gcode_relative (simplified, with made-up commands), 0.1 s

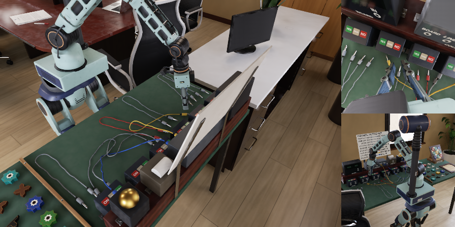R 569 202 122, 14 10 -99, 57 -82 0, 23. Base. Camera 1016 -535 833, -43 60 -67, 79 61 3

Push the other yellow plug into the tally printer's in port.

G91 G1 X-6.1 Y10.8 Z-9.6 A-0.1 B0.1 C0.5 S22.6
